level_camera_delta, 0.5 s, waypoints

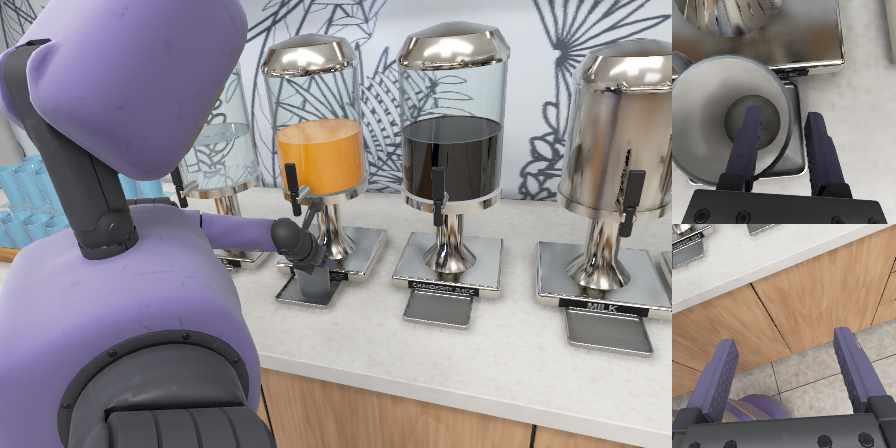R 192 343 94, 45 42 79, 83 13 -54, 68. L -82 512 832, 29 73 62, 85 9 -51, 30. Camera 601, -5 45 89, 99 10 0

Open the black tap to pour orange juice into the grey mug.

R500500500500500500500 L495473494499500499500
